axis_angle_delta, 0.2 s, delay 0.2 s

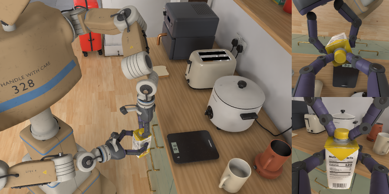R 467 132 194, 34 92 -17, 94 -34 0, 47, tips 0 -31 146, 0 32 146. L 470 138 243, -1 -2 -100, -79 62 -1, 19, tips 0 18 145, 0 -18 146. Camera 786 -351 971, -39 61 -69, 81 58 5

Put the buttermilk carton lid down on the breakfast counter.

right position: -0.1 0.1 -0.1; rotation: -0.48 -0.75 0.44 0.2; gripper: 3.2; thumb: 0.0 3.1 -1.1; index: 0.0 -4.8 -2.4
left position: 0.0 0.0 0.2; rotation: 0.00 0.03 1.00 42.6; gripper: 0.5; thumb: 0.0 -3.1 -1.7; index: 0.0 4.3 -2.9
